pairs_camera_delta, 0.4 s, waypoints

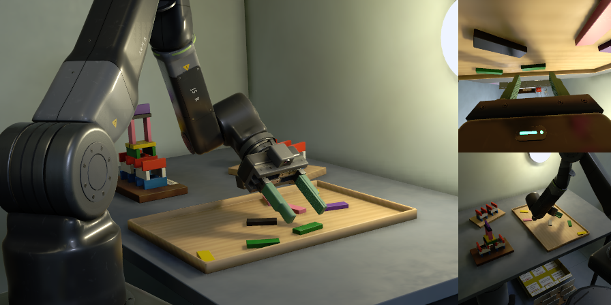R 124 95 1248, 51 70 -49, 79 -16 59, 60. Camera 1194, -5 -98 -20

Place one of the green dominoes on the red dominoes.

position x=+0 y=+17 z=+3
